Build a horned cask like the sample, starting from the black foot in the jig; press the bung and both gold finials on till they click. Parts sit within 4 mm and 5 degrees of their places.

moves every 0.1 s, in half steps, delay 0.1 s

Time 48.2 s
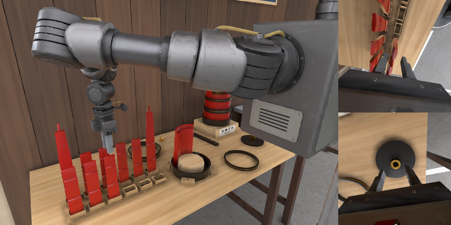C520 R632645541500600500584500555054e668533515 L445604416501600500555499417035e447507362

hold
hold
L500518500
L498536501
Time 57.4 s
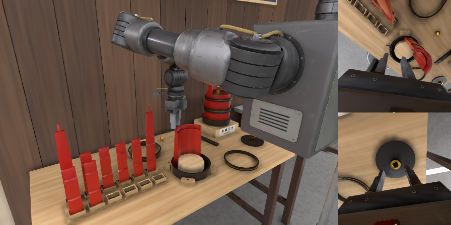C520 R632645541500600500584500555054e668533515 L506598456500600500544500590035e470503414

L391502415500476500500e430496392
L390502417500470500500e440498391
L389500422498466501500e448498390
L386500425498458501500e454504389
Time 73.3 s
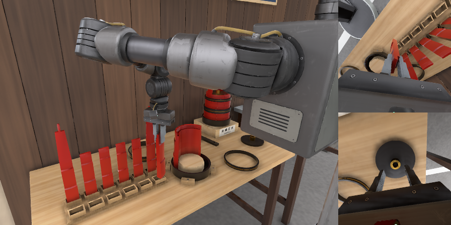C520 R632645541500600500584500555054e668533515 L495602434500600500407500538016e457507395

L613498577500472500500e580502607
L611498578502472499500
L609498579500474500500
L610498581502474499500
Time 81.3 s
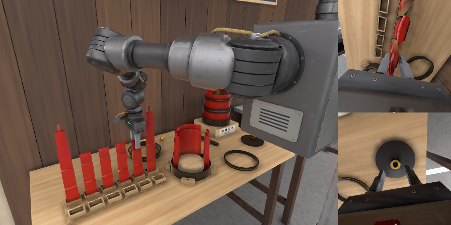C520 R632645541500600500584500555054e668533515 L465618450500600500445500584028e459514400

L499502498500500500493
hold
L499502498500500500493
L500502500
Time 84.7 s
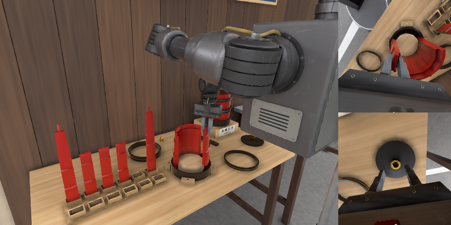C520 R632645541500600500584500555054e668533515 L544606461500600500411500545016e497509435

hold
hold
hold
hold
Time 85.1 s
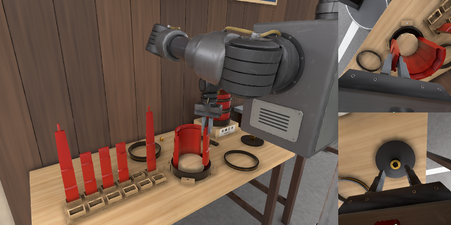C520 R632645541500600500584500555054e668533515 L544606461500600500411500545016e497509435

L504512505494500502500
L505524509490498503500
L505540509
L504548505499500503500
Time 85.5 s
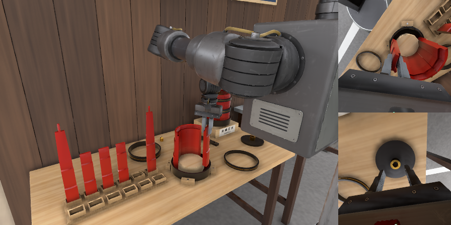C520 R632645541500600500584500555054e668533515 L544608462499600497411501545016e499511436

L501548502
L500540500500500500500
L500524500
hold
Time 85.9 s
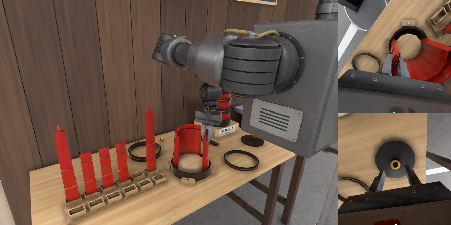C520 R632645541500600500584500555054e668533515 L545617463498600496411500545016e501518438

hold
L499502498500500500519
hold
hold
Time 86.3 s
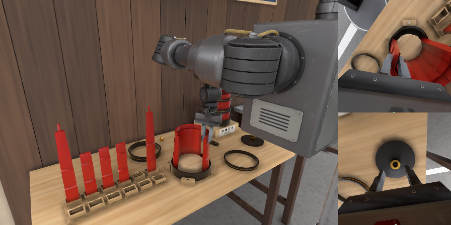C520 R632645541500600500584500555054e668533515 L545617463498600496411500545026e501518438

L500502500
L502498499
L502478499
L499454498
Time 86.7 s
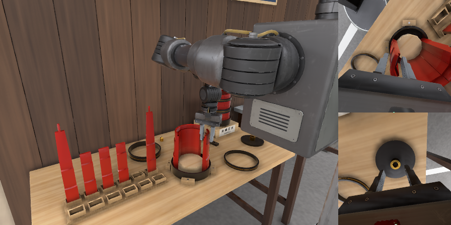C520 R632645541500600500584500555054e668533515 L545617463498600496411500545035e501518438

L492428494500502500500e489438491
L479416488500504500500
L454424468500508500500
L427446450500512500500
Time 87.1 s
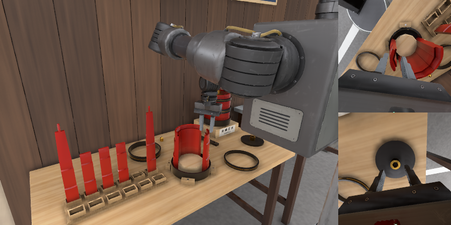C520 R632645541500600500584500555054e668533515 L543603461498600496411500546035e499508436

L404474434502516499500
L392492431501518497500e398482423
L388502433499518498500e402488418
L384502440500520500500e406488410
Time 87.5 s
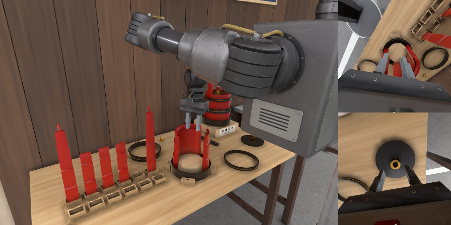C520 R632645541500600500584500555054e668533515 L524598449498600497417500556035e482502424

L383502449500520500500e413494406
L378502459502520499500e423496403
L375502469502520499500
L371502478502520499500
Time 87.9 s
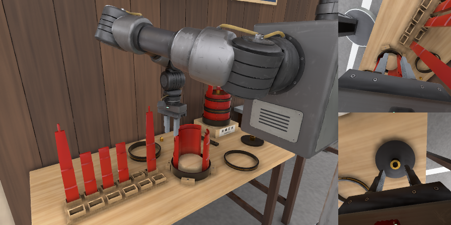C520 R632645541500600500584500555054e668533515 L501598439499600499425500567035e465500406

L370502489500520500500
L370502499500520500500
L371502510500520500500e479498454
L373504515502518499500e489496472
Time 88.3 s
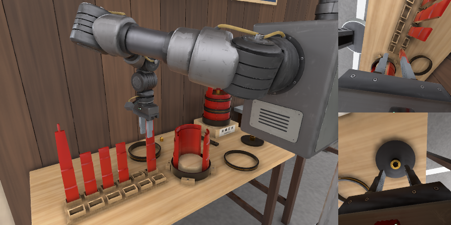C520 R632645541500600500584500555054e668533515 L475598437500600499435500576035e455501389

L380508519502518499500e493504485
L394518517502516499500e495520497
L428532512e495536504
L464540507501506502500e495540506
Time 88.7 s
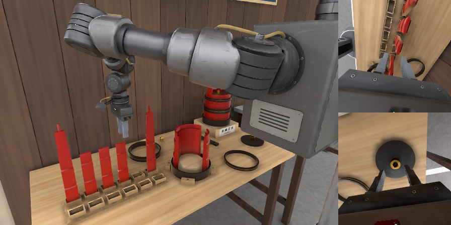C520 R632645541500600500584500555054e668533515 L453600440501600500444501583035e453502385

L490532503
hold
hold
hold
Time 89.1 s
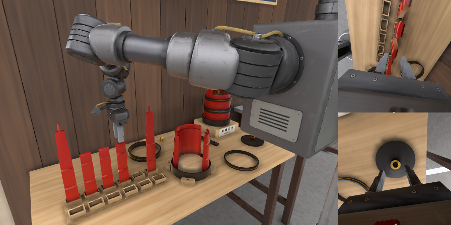C520 R632645541500600500584500555054e668533515 L450604441500600500445500584035e453507386

hold
hold
L500520500
L500536500
L500552500
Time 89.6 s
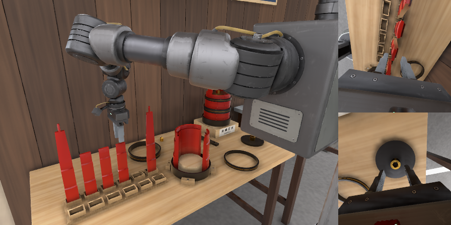C520 R632645541500600500584500555054e668533515 L450605441500600500445500584035e453508386

L498556501
L500554500
L500542500
L500524500
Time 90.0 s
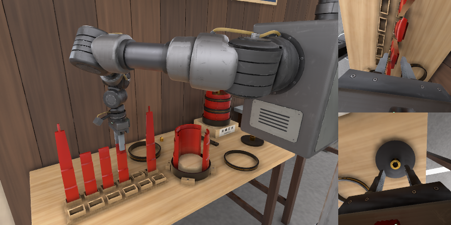C520 R632645541500600500584500555054e668533515 L450615441500600500445500584035e453514388

hold
hold
L500500500500500500493
hold
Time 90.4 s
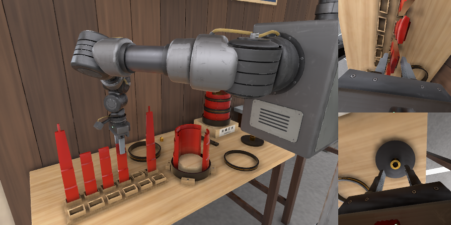C520 R632645541500600500584500555054e668533515 L450618441500600500445500584035e453516389

L500502500500500500493
L500502500500500500493
L500502500500500500493
L500502500500500500493
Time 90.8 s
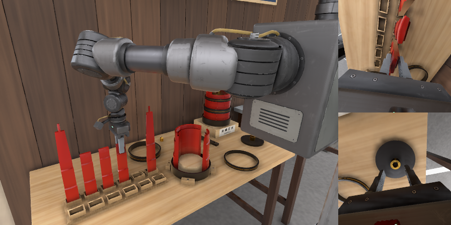C520 R632645541500600500584500555054e668533515 L450618441500600500445500584021e453516389

L499502498500500500493
hold
hold
L500502500500500500493
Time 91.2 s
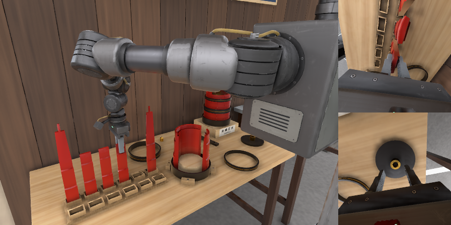C520 R632645541500600500584500555054e668533515 L450618441500600500445500584016e453516389

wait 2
L500486500
L500470500
L500454500
L506448498
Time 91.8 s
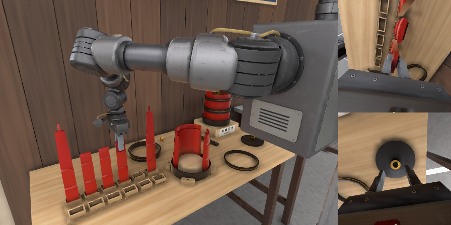C520 R632645541500600500584500555054e668533515 L450614441500600500445500584016e453515388

L519448494e498460486
L538456488e497466484
L572472475e497476484
L601488468e496490487
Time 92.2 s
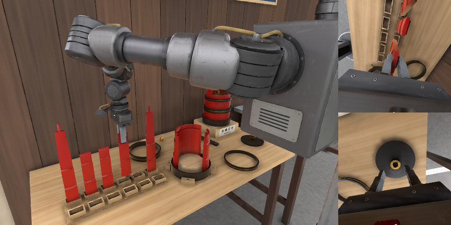C520 R632645541500600500584500555054e668533515 L455605439500600500445500584016e452508385

L620498468e501498502
L624500475e509498522
L625502485e518498543
L629502497e528502562
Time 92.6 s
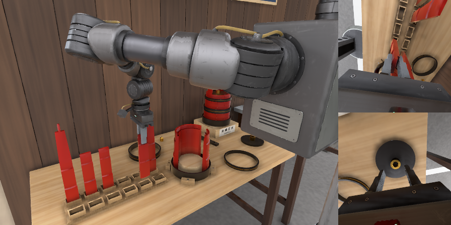C520 R632645541500600500584500555054e668533515 L478604434499600500445499584016e452507385

L628502508e537502576
L625502517499500498500e549502587
L623500530e563498598
L620500542
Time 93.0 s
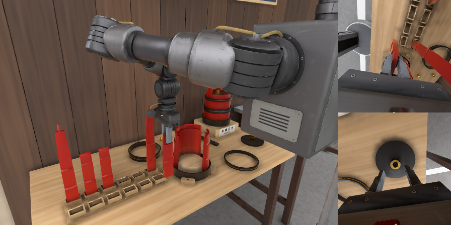C520 R632645541500600500584500555054e668533515 L502604436500600500445500584016e459507400

L617500551
L611500557
L600502558
L588504554
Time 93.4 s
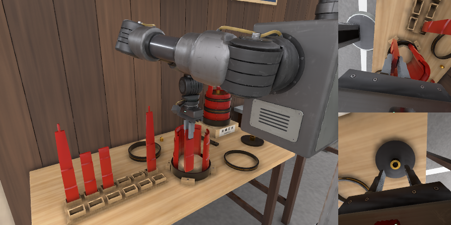C520 R632645541500600500584500555054e668533515 L525604446500600500445500584016e475508419

L566512542
L547516529e546510534
L523514514
hold
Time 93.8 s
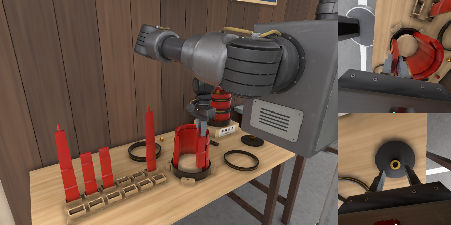C520 R632645541500600500584500555054e668533515 L537606454500600500445500584016e487510430

L500502500
hold
hold
hold
hold
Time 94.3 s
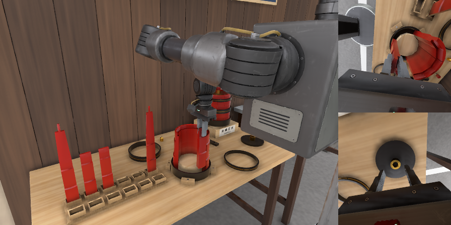C520 R632645541500600500584500555054e668533515 L537606454500600500445500584016e488510430

L500516500
L503530501
L503544501
L502548499
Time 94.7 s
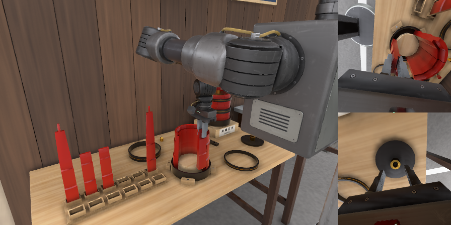C520 R632645541500600500584500555054e668533515 L538609454500600500445500584016e489512431

L500546500
L500536500
L500522500
hold
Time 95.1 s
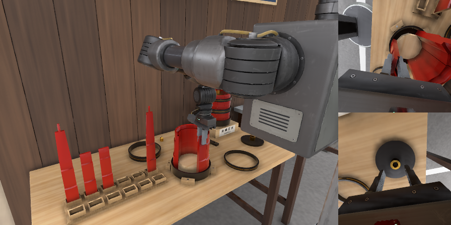C520 R632645541500600500584500555054e668533515 L538617455500600500445500584016e490519432

hold
hold
L500502500500500500519
hold
hold
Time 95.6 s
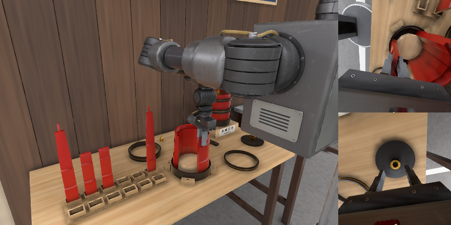C520 R632645541500600500584500555054e668533515 L538618455500600500445500584016e490520432

hold
hold
hold
L500488500
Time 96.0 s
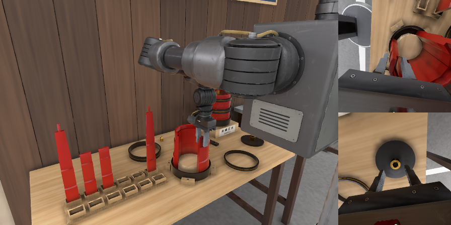C520 R632645541500600500584500555054e668533515 L538618455500600500445500584035e490520432

L500464500
L487444492
L463438476e459442471
L430452459e438450450
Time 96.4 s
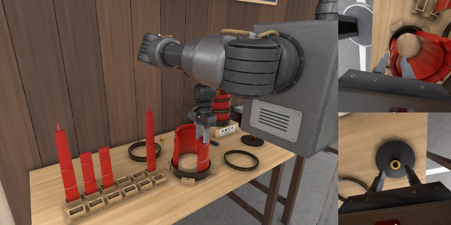C520 R632645541500600500584500555054e668533515 L537612454500600500445500584035e489515431

L400476448e414470429
L379496444e400488410
L369500449e403492401
L367502456e415492399
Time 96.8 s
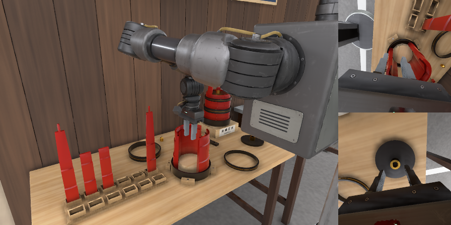C520 R632645541500600500584500555054e669533515 L520605445500600500445500584035e473508418

L367500465
L368500473
L367500477
L362502483
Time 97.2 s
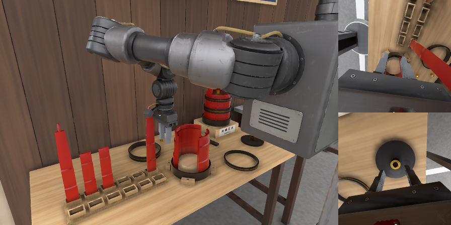C520 R632645541500600500584500555054e668533515 L494605438500600500445500584035e458507398

L363502485e469494430
L364500487e477494442
L364500487e483496453
L366500488e489498466
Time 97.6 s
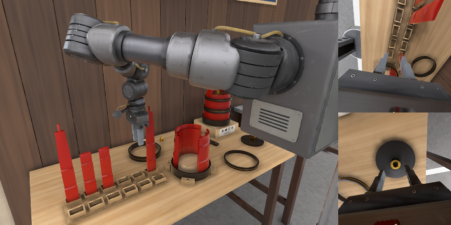C520 R632645541500600500584500555054e668533515 L467605434501600500445500584035e452507383

L370500489
L388500491
L416500493e496516495
L448502495e497516499
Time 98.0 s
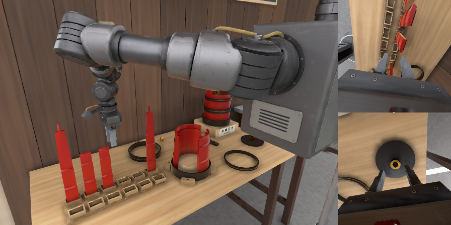C520 R632645541500600500584500555054e669533515 L442604432501600500445500584035e450507378

L476502497e497514497
Le500502500
hold
hold
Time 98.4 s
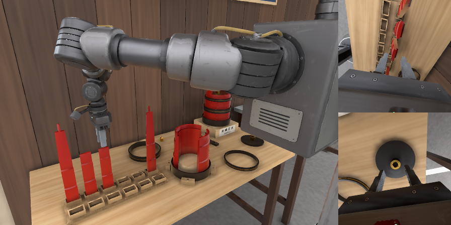C520 R632645541500600500584500555054e668533515 L435604431500600500445500584035e449509377

L503518501
L502536499
L500552500
L501556502
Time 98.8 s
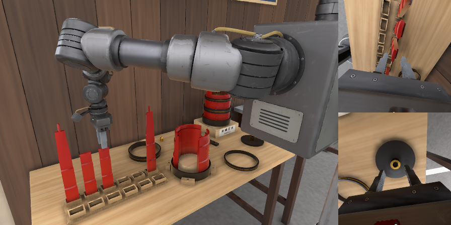C520 R632645541500600500584500555054e668533515 L436607431500600500445500584035e449511378

L500552500
L502542499
L500524500
hold
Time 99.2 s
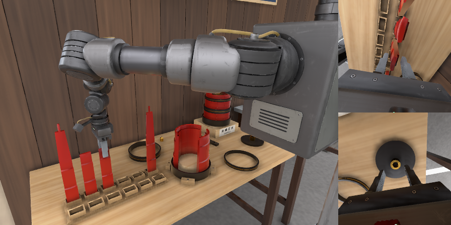C520 R632645541500600500584500555054e668533515 L436617431500600500445500584035e450517380

hold
L502502499500500500493
hold
L500502500500500500493
L500500500500500500493
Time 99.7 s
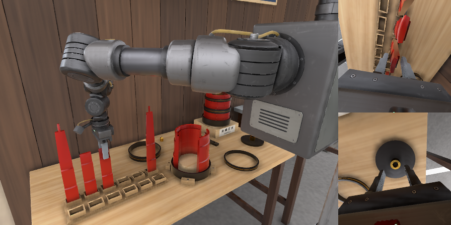C520 R632645541500600500584500555054e668533515 L436618431500600500445500584029e450518380

hold
L500502500500500500493
hold
L500502500500500500493
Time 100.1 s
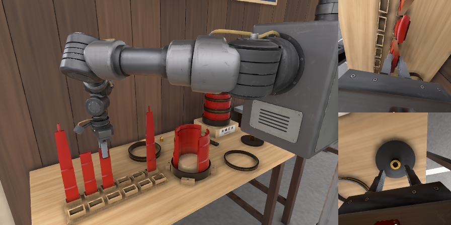C520 R632645541500600500584500555054e668533515 L436618431500600500445500584017e450518380

hold
L499502498500500500493
hold
hold
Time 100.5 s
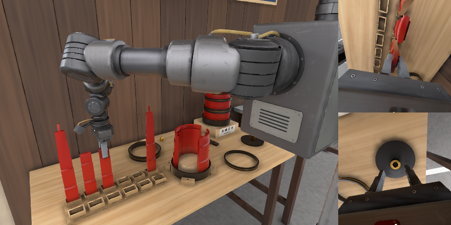C520 R632645541500600500584500555054e668533515 L436618431500600500445500584016e450518380

hold
L500486500
L500470500
L501454502
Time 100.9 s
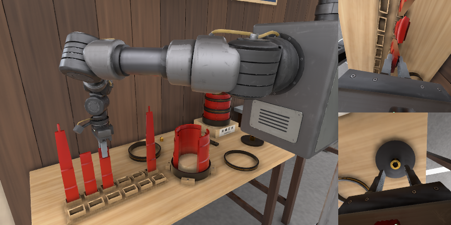C520 R632645541500600500584500555054e668533515 L436616431500600500445500584016e450517380

L502446499
L507436502
L518430503500504500500
L553444508500510500500
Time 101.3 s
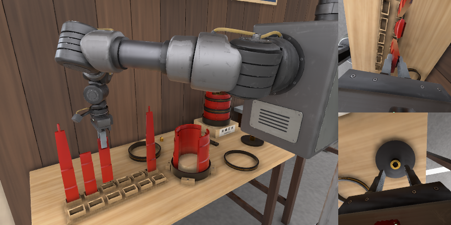C520 R632645541500600500584500555054e668533515 L436605432500600500445500584016e449511378

L588466514500514500500e506468505
L615486518497518499500
L624496519497520499500
L626502521499522498500
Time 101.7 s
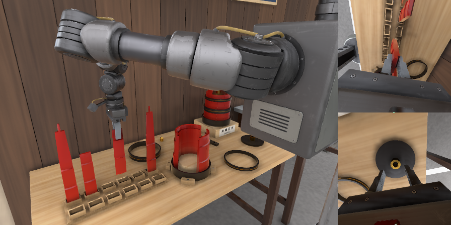C520 R632645541500600500584500555054e668533515 L453598434500600500454500589016e450505378

L626502521500522500500
L624502519500520500500
L624502519499520498500e529492564
L624502519499520498500
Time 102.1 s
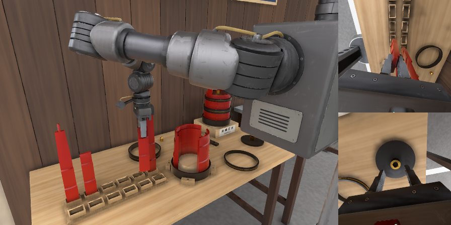C520 R632645541500600500584500555054e668533515 L478599439499600500467500594016e454505388

L626500521499522498500
L624502519500522500500
L624502519502522499500
L623504518499520498500e565500584
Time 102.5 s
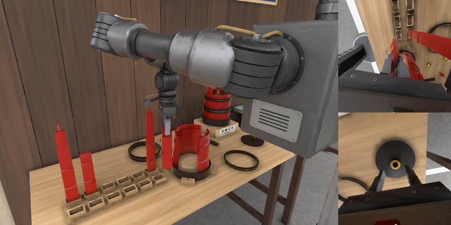C520 R632645541500600500584500555054e668533515 L502599443499600500481500598016e462504403

L619510519499520498500e573504584
L596530520500516500500
L568550522500510500500
L545542528
